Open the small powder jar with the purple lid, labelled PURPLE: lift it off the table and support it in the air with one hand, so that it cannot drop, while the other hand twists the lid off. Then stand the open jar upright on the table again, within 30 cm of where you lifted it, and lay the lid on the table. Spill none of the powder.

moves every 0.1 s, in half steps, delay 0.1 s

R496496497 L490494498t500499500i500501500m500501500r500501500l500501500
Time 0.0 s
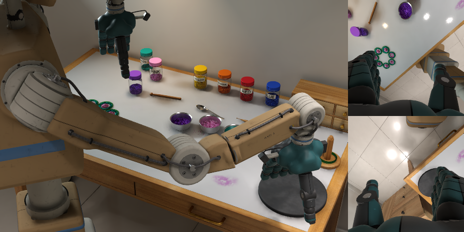C535 R579753523500600499471501596156t500404681i543593684m514593684r486593684l457593684e502698492 L448723662499600500529500404156t500597680i543407683m514407683r486407683l457407683e370633678

R492504511505504502500t500506500i500494500m500494500r500494500l500494500 L499492512501498497500t500494500i500506500m500506500r500506500l500506500
R485518532514508502500t500511500i500489500m500489500r500489500l500489500 L514490533503494492500t500488500i500512500m500512500r500512500l500512500
R478528551524514504500t500504501i500499500m500499500r500499500l500499500 L525488555505488488500t500488500i500512500m500512500r500512500l500512500
R473532562529518505500t500513503i500496501m500496501r500496501l500496501 L532488569506486486500t500489500i500511500m500511500r500511500l500511500
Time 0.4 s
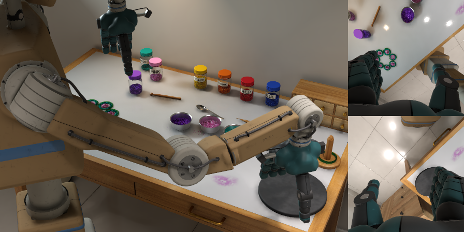C535 R577755527500600504474496596153t500409681i543588684m514588684r486588684l457588684e501699493 L450723666501600501531500405153t500592681i543412684m514412684r486412684l457412684e370634678

R471528568530518507500t500501499i500498500m500498500r500498500l500498500 L534488577508484485500t500490499i500511500m500511500r500511500l500511500
R469524569530520507500i500496499m500496499r500496499l500496499 L531490581508482485500t500490500i500511500m500511500r500511500l500511500
R468520565529520510500t500499498i500498499m500498499r500498499l500498499 L528492584508482485500t500490500i500511500m500511500r500511500l500511500
R468516561530520512500t500501498i500498499m500498499r500498499l500498499 L523494587508480485500t500490500i500511500m500511500r500511500l500511500
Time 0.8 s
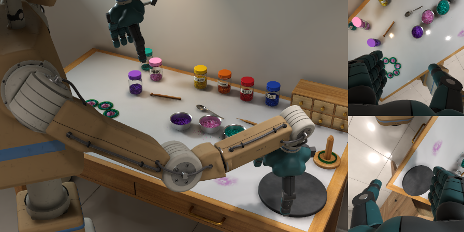C535 R571763544497596527491472596144t500414682i543583684m514583684r486583684l457583684e497704493 L460722685512599506544500410124t500578681i543428684m514428684r486428684l457428684e369641679

R468512558529522513500t500508502i500497501m500497501r500497501l500497501 L518496587506478486500t500490500i500511500m500511500r500511500l500511500
R470508557529522514500t500520504i500492502m500492502r500492502l500492502 L514500587507478488500t500490500i500511500m500511500r500511500l500511500
R471506554528520515500t500502500i500498500m500498500r500498500l500498500 L508508588508478489500t500490500i500504500m500504500r500504500l500504500
R474502551528522515500t500507501i500496500m500496500r500496500l500496500 L504514589506478490500t500490500i500504500m500504500r500504500l500504500
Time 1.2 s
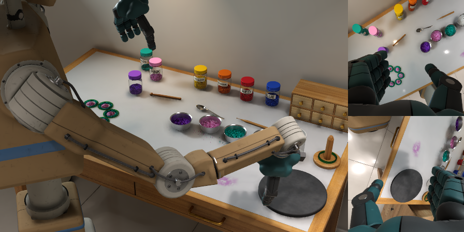C535 R565766557494588547509453588130t500423683i543579685m514579685r486579685l457579685e493709493 L465722704520597512557499418101t500568681i543441684m514441684r486441684l457441684e370650680

R473498549527522518500t500491497i500503499m500503499r500503499l500503499 L499522588505476491500t500501500i500500499m500500499r500500499l500500499
R473496545527520518500 L492528584504474494500t500494500i500505500m500505500r500505500l500505500
R477492543525520519500 L485538579503474496500t500499500i500502500m500502500r500502500l500502500
R477492540525522519500 L480548572501474497500t500497499i500503500m500503500r500503500l500503500
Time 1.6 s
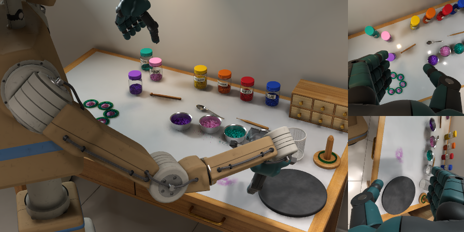C535 R560766569492576564529440575135t500419681i543580684m514580684r486580684l457580684e489713493 L465728724522596517571496430093t500563681i543444684m514444684r486444684l457444684e373662680

R478488537525520519500 L476558563500474500500t500497499i500501500m500501500r500501500l500501500
R477490534523520520500 L474566555499476503500t500497500
R481486534524520522500 L472574543497476504500t500491500i500505500m500505500r500505500l500505500
R484486530522520522500 L470580530495478507500t500498500i500501500m500501500r500501500l500501500
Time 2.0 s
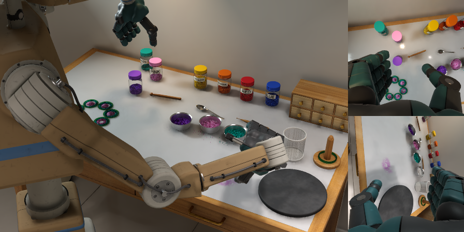C535 R556764578493563577549435558139t500416681i543581684m514581684r486581684l457581684e485717493 L460742738518597518582495443089t500559680i543445684m514445684r486445684l457445684e379675679

R485484528522518522500 L470582515494480510500t500493500i500503500m500503500r500503500l500503500
R486484525522518522500 L472584503494482510500t500502500i500498500m500498500r500498500l500498500
R486482522521520525500 L473578495494484510500t500502500
R487480520521518525500 L477566489494488510500
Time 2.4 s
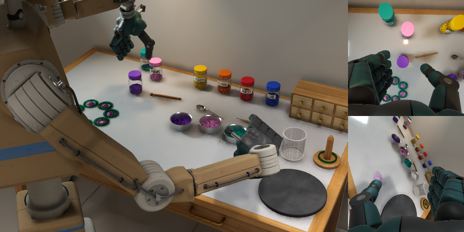C535 R554761585495549587567437539139t500416681i543581684m514581684r486581684l457581684e481720494 L454761742509599514590498456083t500556681i543447684m514447684r486447684l457447684e387686675

R491486513515512517500 L486542489496492506500
R496492504508506507500 L492516493
hold
hold
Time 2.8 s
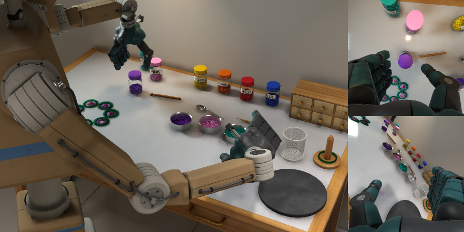C535 R552759588498540592577442527139t500416681i543581684m514581684r486581684l457581684e478722494 L452769741505599511592500461086t500557681i543446684m514446684r486446684l457446684e391692673

L498494496500500500500
hold
hold
R496492497
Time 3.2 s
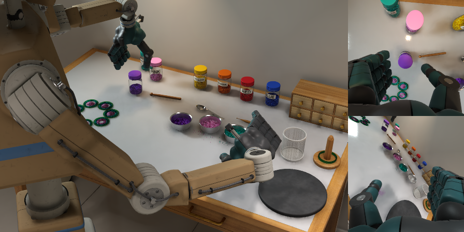C535 R552759588498540592576442527139t500416681i543581684m514581684r486581684l457581684e478722494 L452769741505599511592500461086t500558681i543446684m514446684r486446684l457446684e391692673

hold
hold
hold
R496492504510508511500 L496518500t500498500i500502500m500502500r500502500l500502500
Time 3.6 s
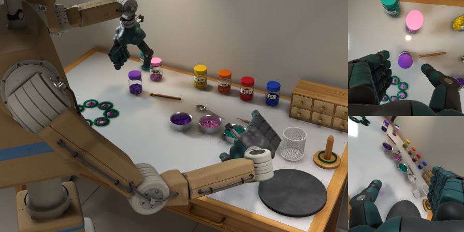C535 R552759587498540592576441527139t500416681i543581684m514581684r486581684l457581684e478722493 L452769741505599511592500461086t500558681i543446684m514446684r486446684l457446684e391692673

R495486513517514521500 L494540501t500495500i500505500m500505500r500505500l500505500
R494484514520518526500 L496556500
R495480513520518526500 L496554500503500501500i500505500m500505500r500505500l500505500
R495482507520516526500 L498544496t500495500i500505500m500505500r500505500l500505500
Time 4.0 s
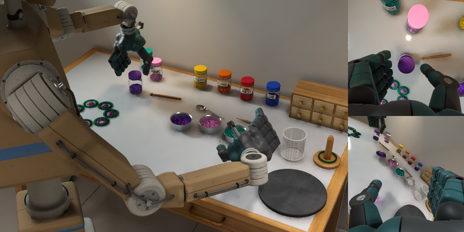C535 R552756591502529596587452513139t500416680i543581684m514581684r486581684l457581684e475724494 L451779742505599510592499460079t500554681i543449684m514449684r486449684l457449684e395695671

R496482506520516526500 L497530495t500495500i500505500m500505500r500505500l500505500
R497482504520516528500 L498514496t500495500
R499484503520514526500 Lt500497500i500501500m500501500r500501500l500501500
R500488500512510514500 Lt500490498i500504499m500504499r500504499l500504499
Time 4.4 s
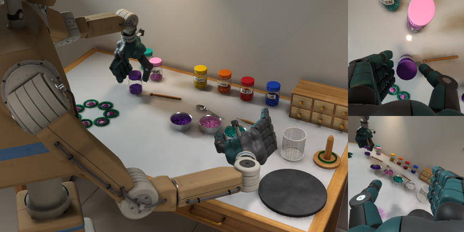C535 R552753592509516598595470496139t500416680i543581684m514581684r486581684l457581684e471727494 L451785742505599511592500460070t500550681i543454684m514454684r486454684l457454684e400697669

R499494498504504504500 L497494495t500498500i500501500m500501500r500501500l500501500
Lt500493499i500504500m500504500r500504500l500504500
Lt500502500i500499500m500499500r500499500l500499500
Li500499500m500499500r500499500l500499500
hold
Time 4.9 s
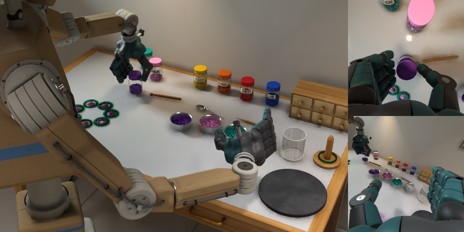C535 R552752593512513598596474492139t500416680i543581684m514581684r486581684l457581684e469727494 L451785742505599512592500460064t500546680i543456683m514456683r486456683l457456683e399697669

L497492495
L495490494
L495490494
hold
hold
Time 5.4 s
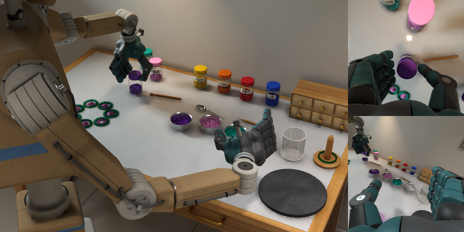C535 R552752593512513598596474492139t500416680i543581684m514581684r486581684l457581684e469727494 L451785741505599512592501460066t500547680i543455683m514455683r486455683l457455683e398698669

R498496496501500502500 Lt500500501
R499492498508506512500 L500498496t500494500i500506500m500506500r500506500l500506500
R502488499515512522500 L500500496499500498500t500488500i500512500m500512500r500512500l500512500
R502488499519512524500 L500500496t500488500i500512500m500512500r500512500l500512500
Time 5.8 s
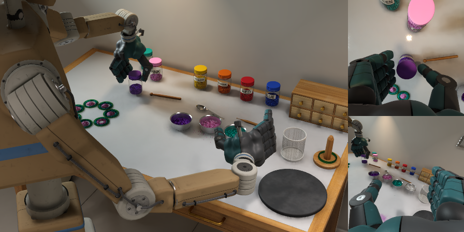C535 R552752593514510599597480489139t500416680i543581684m514581684r486581684l457581684e469727494 L451785741505599511592500460062t500546680i543458683m514458683r486458683l457458683e399698669

R501488497515510522500 L498496496t500488500i500512500m500512500r500512500l500512500
R498492496509508513500 Lt500502500i500512500r500512500l500512500
Lt500491498i500502499m500502499r500502499l500502499
Lt500479494i500505498m500504498r500504498l500505498
